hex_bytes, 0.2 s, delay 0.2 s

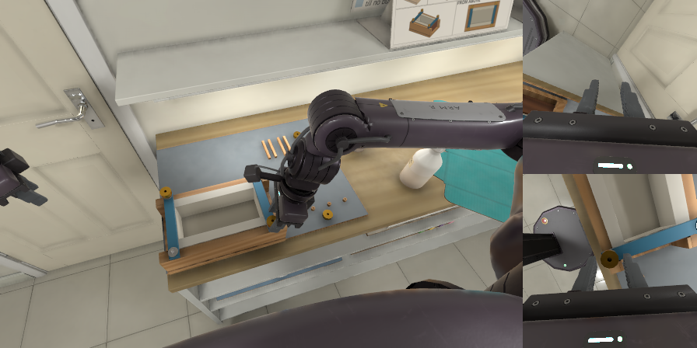R 31 520 256, -26 97 -1, -3 0 100, 38. L -476 456 280, -4 99 16, -72 -14 68, 32. Base. Head -16 54. Camera 656, 0 81 59, 100 0 0

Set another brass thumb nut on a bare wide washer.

7078667E386F8386C9A69800800800800800800B66800800800800800
